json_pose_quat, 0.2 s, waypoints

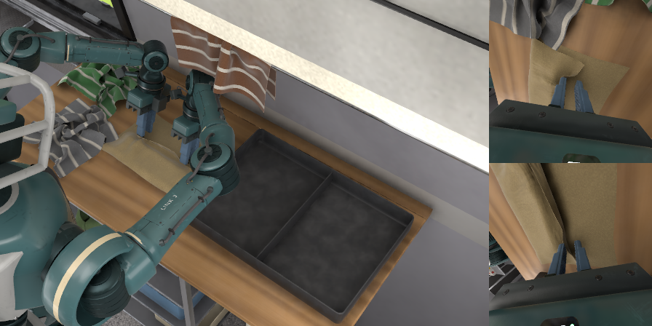R 502 -23 25, -33 0 -94, 94 -1 -33, 18. L 504 121 28, -32 0 -95, 95 -1 -32, 18. Base. Camera -255 -763 1290, 51 38 -78, 60 -80 0
{"right": {"position": [0.502, -0.023, 0.025], "rotation": [0.118, -0.703, -0.692, 0.118], "gripper": 0.018}, "left": {"position": [0.504, 0.121, 0.028], "rotation": [0.116, -0.701, -0.695, 0.114], "gripper": 0.018}, "base": [0.000, 0.000, 0.000]}

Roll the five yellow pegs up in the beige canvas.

{"right": {"position": [0.505, -0.023, 0.025], "rotation": [0.088, -0.707, -0.696, 0.086], "gripper": 0.020}, "left": {"position": [0.508, 0.121, 0.028], "rotation": [0.086, -0.705, -0.699, 0.083], "gripper": 0.020}}
